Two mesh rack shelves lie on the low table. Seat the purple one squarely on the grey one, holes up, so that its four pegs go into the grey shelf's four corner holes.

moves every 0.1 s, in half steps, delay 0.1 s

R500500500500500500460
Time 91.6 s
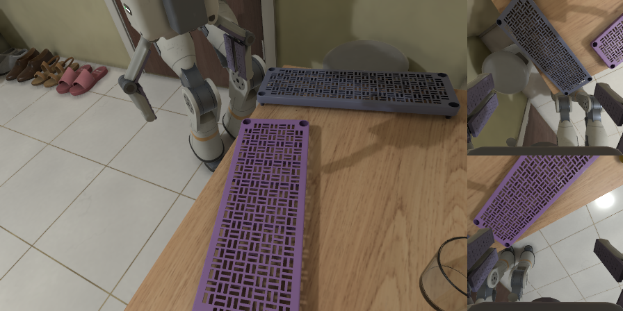C549 R486557324500600500416500446120e427477347 L566536393500600500416500446120e589478457

R500506500503502495460
R497514500505504485460
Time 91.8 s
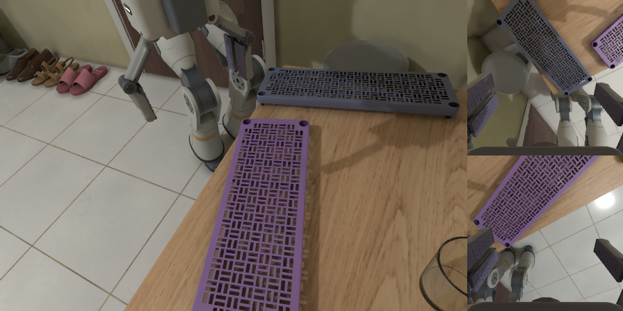C549 R486557324500600500416500446120e427477347 L566536393500600500416500446120e589478457

R494522500509506476500
R494526500510508469500
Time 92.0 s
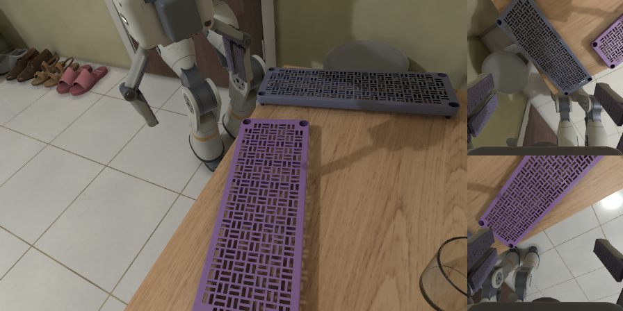C549 R486559324507600502415507448115e424478347 L566536393500600500416500446120e589478457

R494528500511512467460
R494530500511514467463
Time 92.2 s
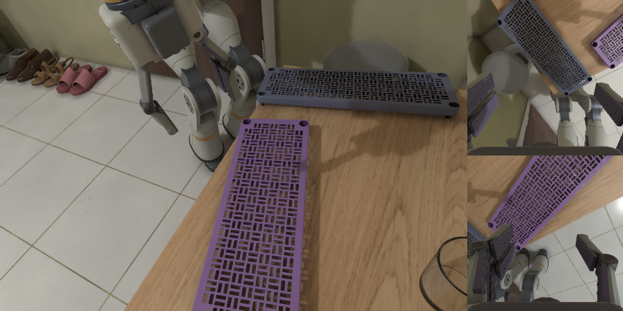C549 R485562324519598506415519451080e418481347 L566536393500600500416500446120e589478457

R494530500511518467500
R494530500509520468500
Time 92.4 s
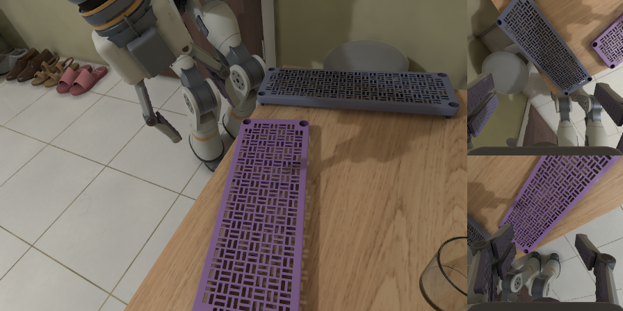C549 R485565324531595508415531457080e412485347 L566536393500600500416500446120e589478457

R494530500508520469500
R493528498508522469500
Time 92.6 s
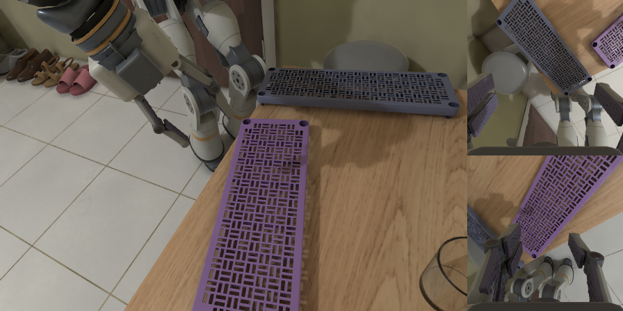C549 R484567324539591509416540463063e406490348 L566536393500600500416500446120e589478457

R493530498506524471500
R493530498506526473500
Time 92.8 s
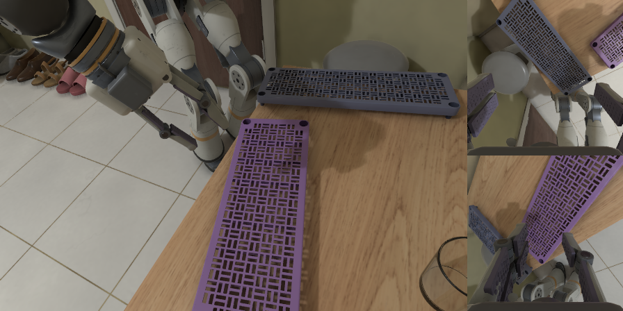C549 R484571324552585507419552473046e400494349 L566536393500600500416500446120e589478457

R492530499504528475500
R492528497503530476500
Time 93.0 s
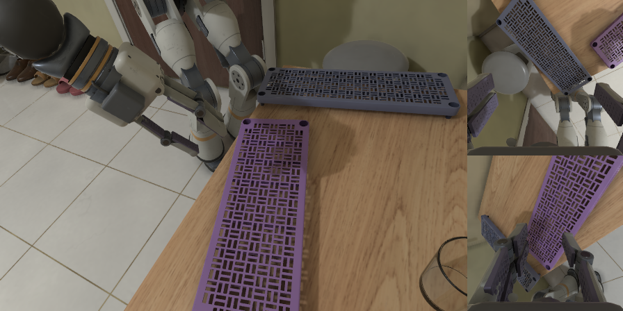C549 R483574324561579503422560481046e396497351 L566536393500600500416500446120e589478457

R493530498500530476500
R493530498499532477500
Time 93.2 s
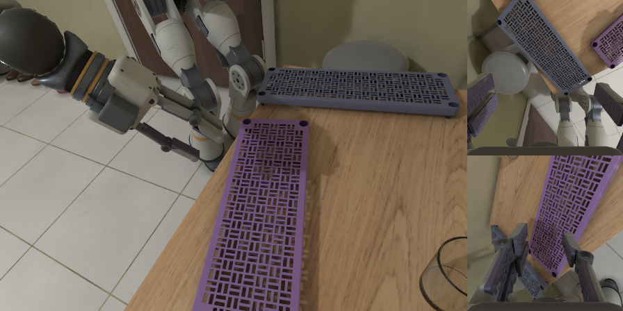C549 R482577323567574496426567491046e393500353 L566536393500600500416500446120e589478457

R492530497497530481500
R493526498495528483500
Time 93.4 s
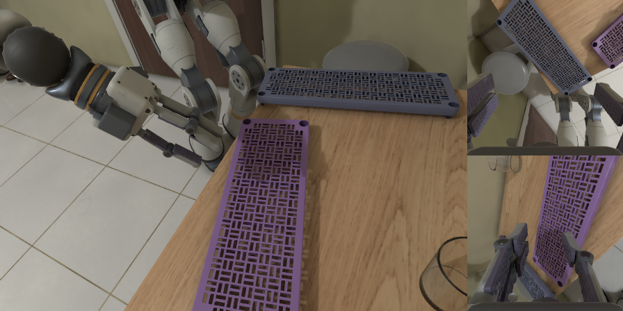C549 R481581323572568488431572498046e390502354 L566536393500600500416500446120e589478457

R496524501497528484500e535472480
R493524498495530486500e548472473
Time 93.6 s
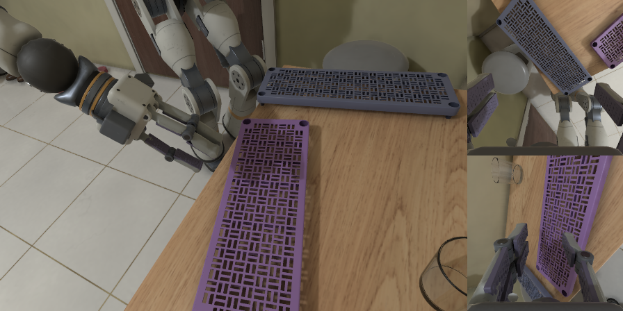C549 R481583323575563480436577504046e391502354 L566536393500600500416500446120e589478457

R492526494491530487500e545490476
R489530494488532489500
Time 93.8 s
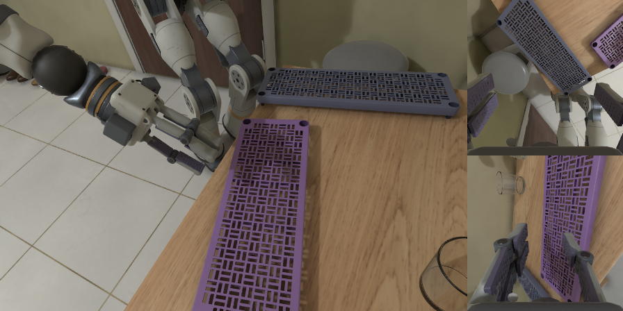C549 R480586323575559470441580509046e395499351 L566536393500600500416500446120e589477457

R490528495486534491500
R490530495486534491500
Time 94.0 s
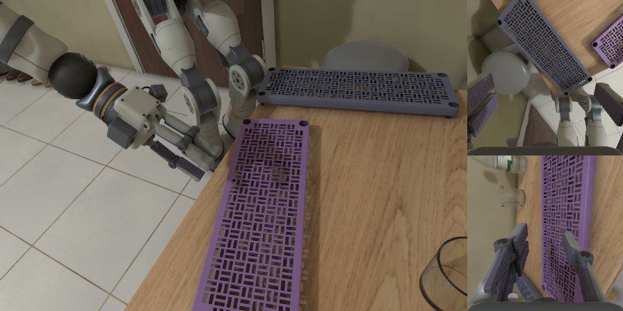C549 R479589323573554459445583512046e399500349 L566536393500600500416500446120e589478457

R490530495484534490500
R490530495481534493500
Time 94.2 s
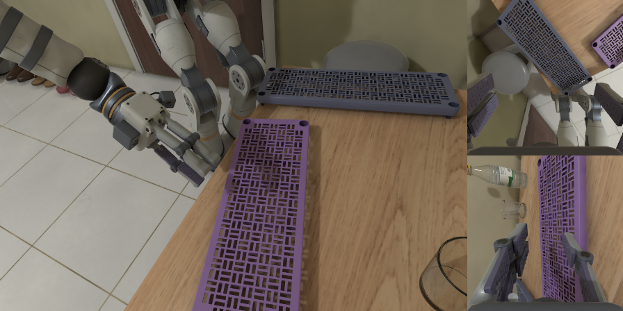C549 R478592322569550448450585515046e403504347 L566536393500600500416500446120e589478457

R490530495478532496500
R490530495478532496500
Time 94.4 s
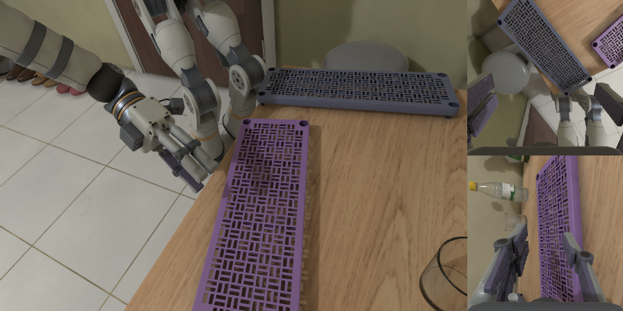C549 R477596322563544436454587514046e407510346 L566536393500600500416500446120e589478457

R490526498479528497500
R493522498480522499500
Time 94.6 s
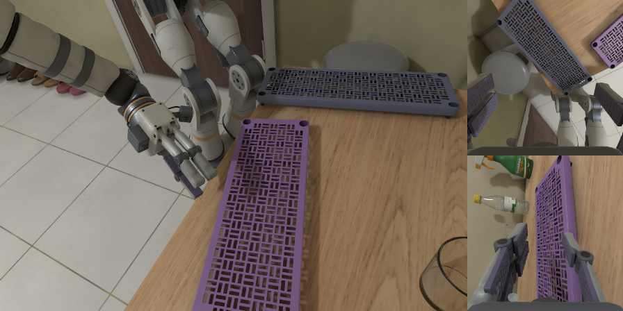C549 R476599321556538426456589512046e412517346 L566536393500600500416500446120e589478457

R496514498486514499500
hold
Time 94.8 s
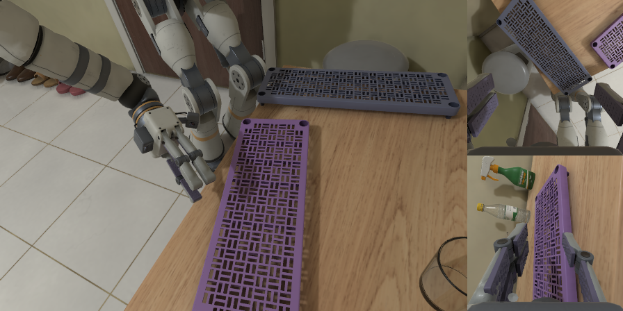C549 R475601321551533420457590509046e416523347 L566536393500600500416500446120e589478457

R500500500498502501500
hold
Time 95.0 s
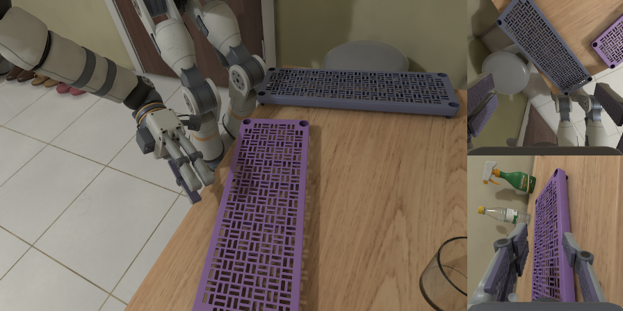C549 R475601321549531419457590509046e417526347 L566536393500600500416500446120e589478457

hold
R500504500
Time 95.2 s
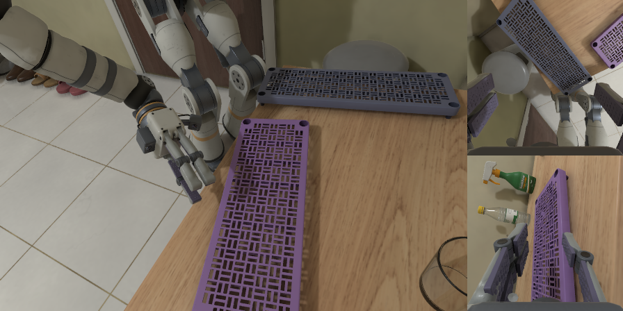C549 R475601321549531419457590509046e417526347 L566536393500600500416500446120e589478457

R504516499
R510530499
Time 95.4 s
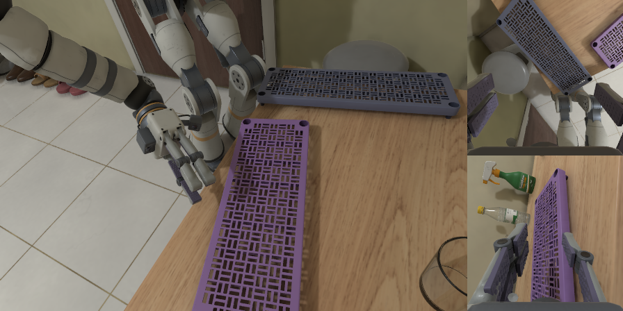C549 R475602321549531419457590509046e417526347 L566536393500600500416500446120e589478457

R517546498
R523552496
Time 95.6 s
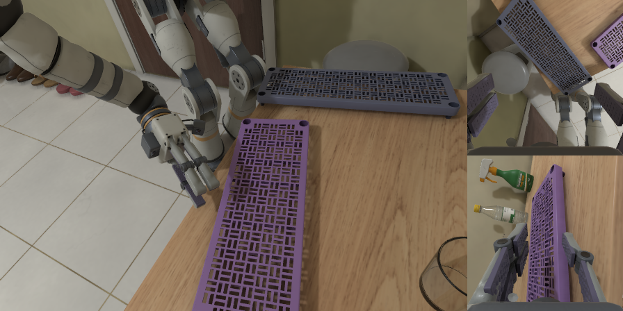C549 R476606321549531419457590508046e419528348 L566536393500600500416500446120e589478457

R527540495
R530520495
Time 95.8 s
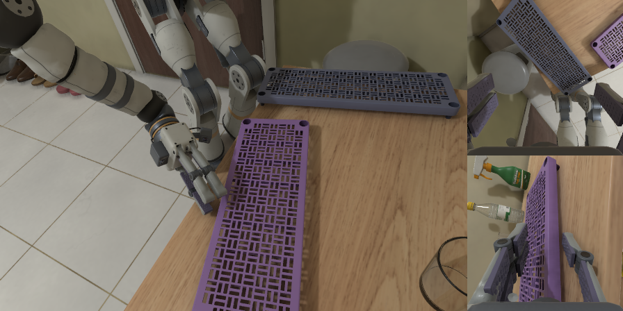C549 R479611320549531419457590508046e423533349 L566536393500600500416500446120e589478457

R527506495
R521502497502500499500
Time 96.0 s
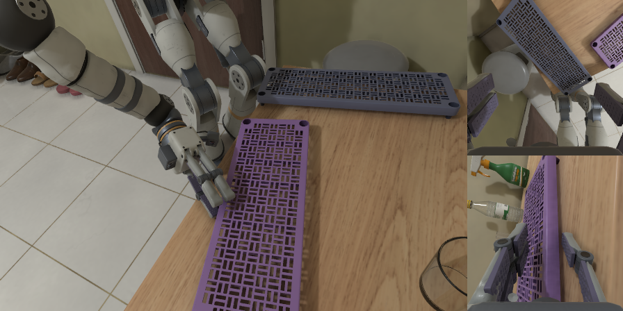C549 R482612320549531419457590508046e426535350 L566536393500600500416500446120e589478457

R511496498499500487500
R503490500496500474460
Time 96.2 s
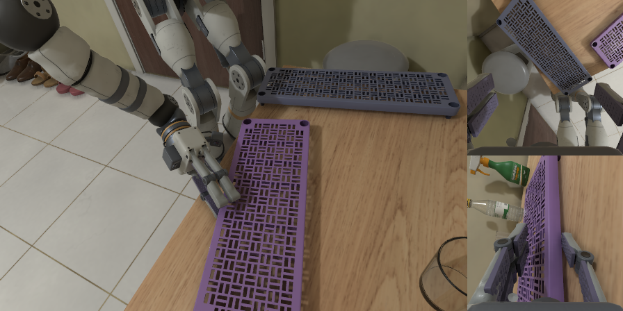C549 R484612319550531419458590509046e428535350 L566536393500600500416500446120e589478457

R497484500492500467460
R494484500492500467460
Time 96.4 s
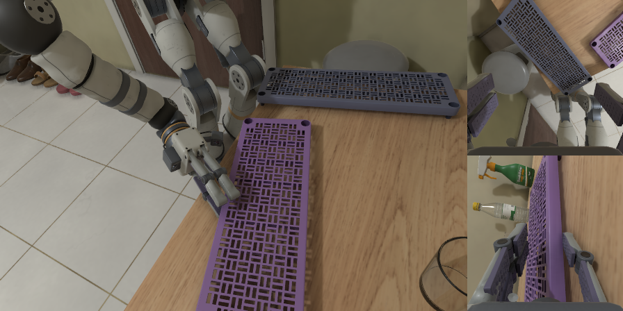C549 R484611319552524418468595507046e427537351 L566536393500600500416500446120e589478457

R496488501496500477500
R498494501499500490460
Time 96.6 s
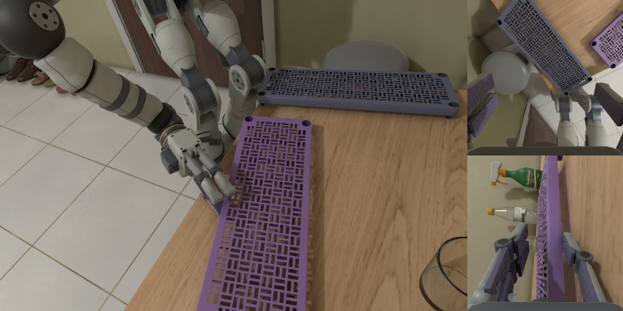C549 R484610319554517418477597505045e426539352 L566536393500600500416500446120e589478457

R500494500497500497471
R500492500
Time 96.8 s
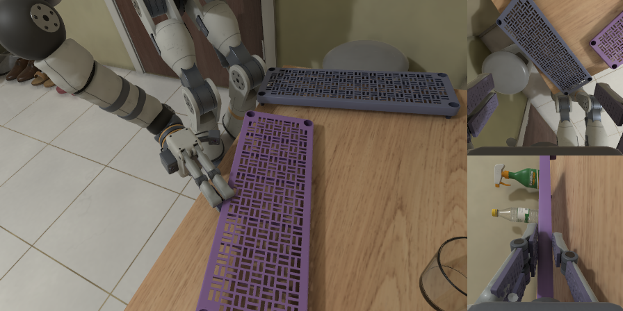C549 R483609319555514418481598504018e426540353 L566536393500600500416500446120e589478457

R500484500500500500500
R500472500
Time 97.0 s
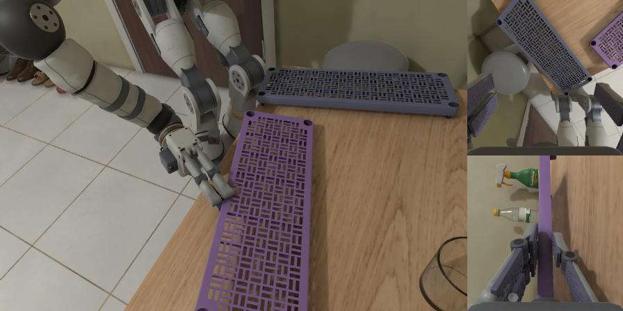C549 R483608319555514418481598504018e426540353 L566536393500600500416500446120e589478457

R502462499
R500456497
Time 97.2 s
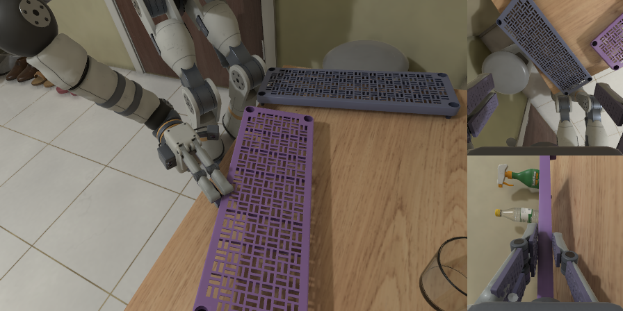C549 R483605319555515418481598504018e425537351 L566536393500600500416500446120e589478457

R499458498
R500466500
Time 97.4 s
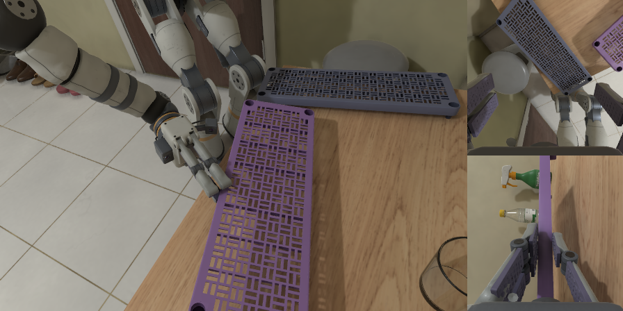C549 R483600319555515418481598505018e423534350 L566536393500600500416500446120e589478457

R500480500
hold
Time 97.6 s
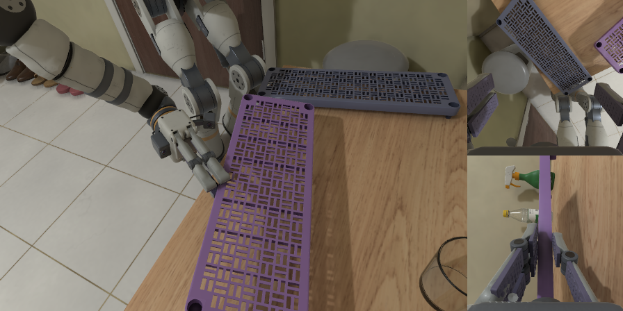C549 R483597319555514418481598504018e422531349 L566536393500600500416500446120e589478457

R500498500
hold
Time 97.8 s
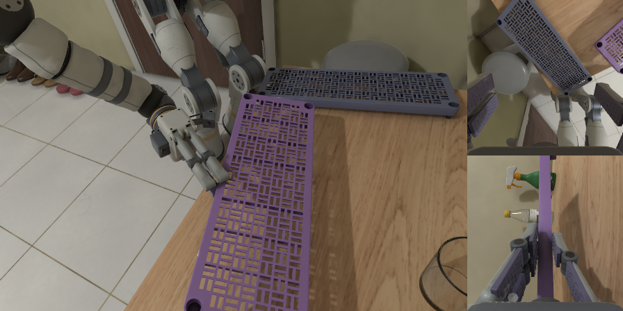C549 R483597319555514418481598504018e421531349 L566536393500600500416500446120e589478457

R501498502
R507498508499494498500
R515496517500488500500
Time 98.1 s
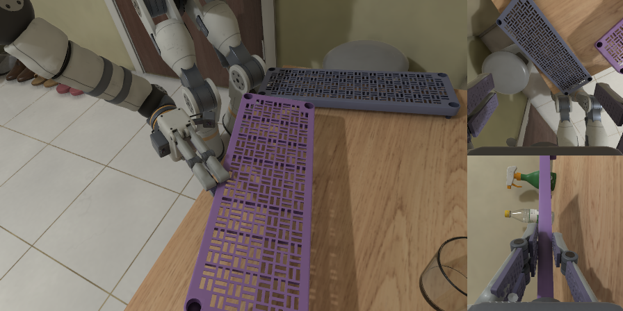C549 R483597319555514418481598504018e421531349 L566536393500600500416500446120e589478457

R521496527500482500500
R526494533500476500500
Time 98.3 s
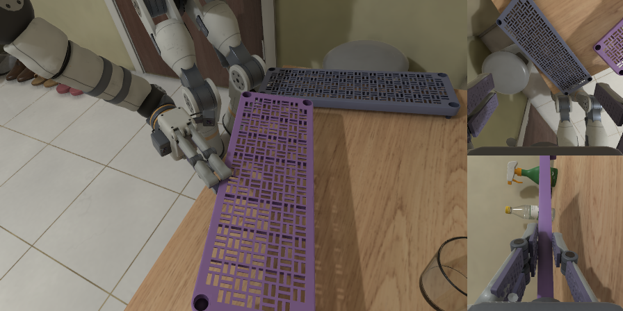C549 R485596321558514420481598503018e422530348 L566536393500600500416500446120e589478457

R537492539500470500500
R545492545500466503500
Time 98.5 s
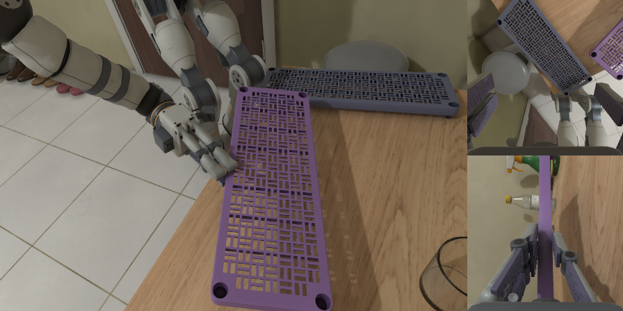C549 R487596324563514424480598502018e422529348 L566536393500600500416500446120e589478457

R551492549500464503500
R553494552500464503500
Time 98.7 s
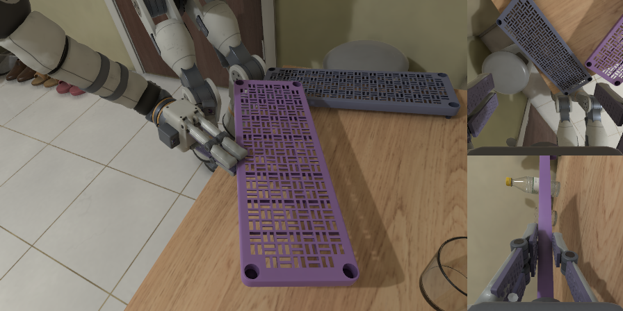C549 R492595329574515434479598499018e423528347 L566536393500600500416500446120e589478457

R558494553500462503500
R561494551500462503500
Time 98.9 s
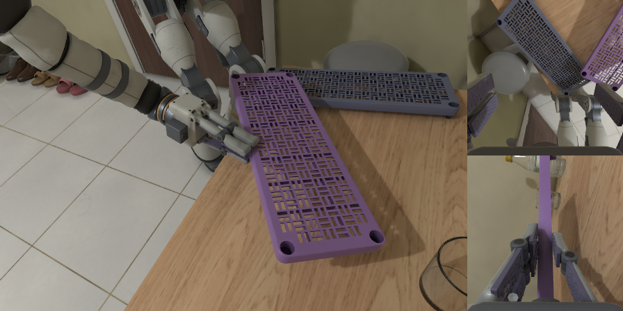C549 R496594333580516442478598497018e425526346 L566536393500600500416500446120e589478457

R562496549498462501500
R565496549498462501500
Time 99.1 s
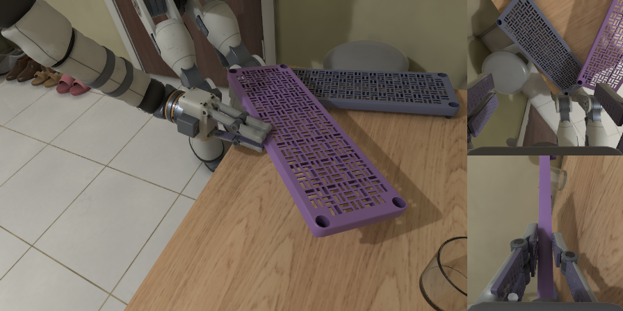C549 R504594340589517457478597492018e429524346 L566536393500600500416500446120e589478457

R566498551500462503500e538488498
R571498550500462503500
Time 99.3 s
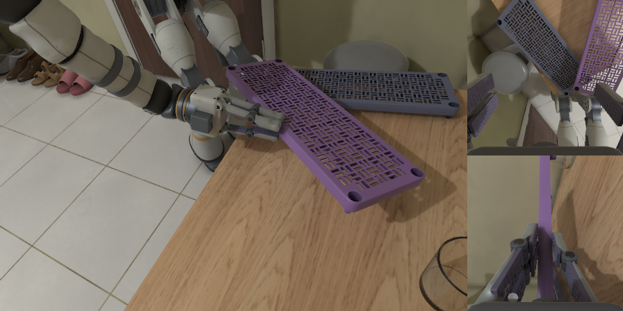C549 R511594345594517470479597488018e433523345 L566536393500600500416500446120e589478457

R572498551498462501500
R575498552498462501500
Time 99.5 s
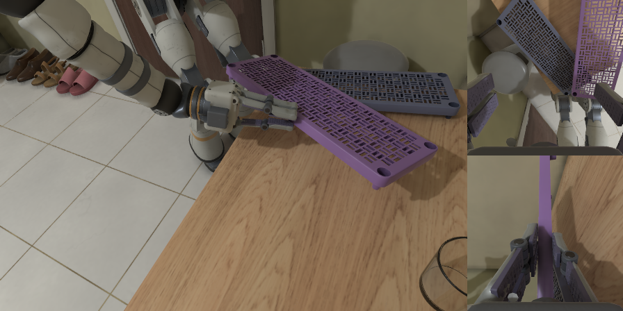C549 R518594351597518483479597485018e438522345 L566536393500600500416500446120e589478457

R576500553498464501500
R576502553498464501500
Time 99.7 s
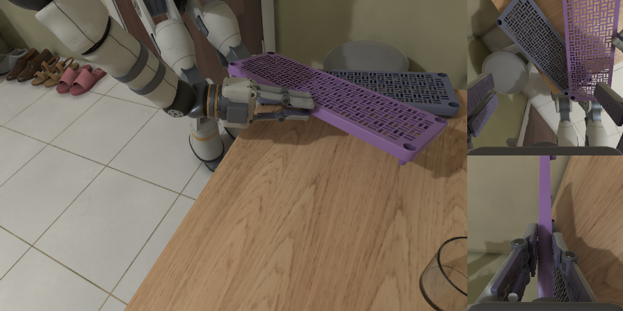C549 R526593356598519497481596481018e444521346 L566536393500600500416500446120e589478457

R576504553498464501500
R577504552497464503500
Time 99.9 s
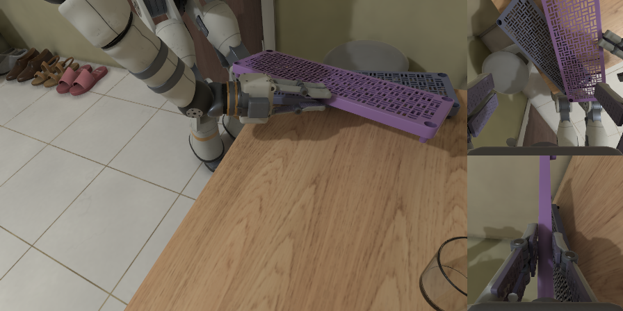C549 R532594360598519507483596479018e452521348 L566536393500600500416500446120e589478457

R572504549497468503500
R565504544498472501500
